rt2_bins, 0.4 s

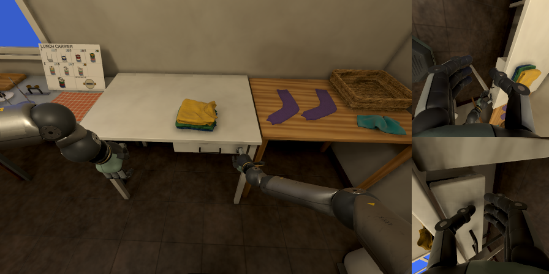R 732 -151 730, 85 16 -50, -49 -7 -87, 16, tips 0 -18 145, 23 16 146, 0 16 146, -23 15 146. L 489 298 979, 41 1 -91, 91 1 41, 32, tips 0 25 145, 23 -23 146, 0 -24 147, -23 -23 147. Base. Head 2 47. Camera 135 4 1508, 68 2 -73, 3 -100 0

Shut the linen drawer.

0 101 128 131 128 128 128 143 128 119 127 128 139 128 128 139 128 128 139 128 128 128 128 128 128 128 190 128 128 128 128 128 128 128 128 128 128 128 128 128 128 128 128 128
